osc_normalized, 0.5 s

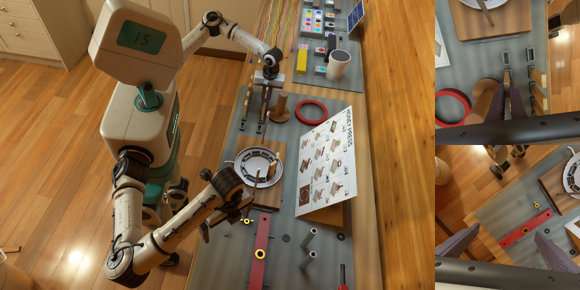R 360 -360 319, 0 0 -100, 79 61 0, 128. L 499 319 154, 0 0 -100, -99 12 0, 11. Base. Camera 365 -685 1178, -5 58 -81, 100 9 0

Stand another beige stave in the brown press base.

[0.000, 0.000, 0.000, 0.000, 0.000, 0.000, -1.00, 0.198, -0.544, 0.259, -0.002, -0.005, 0.349, 1.00, 0.000, 0.000, 0.000]
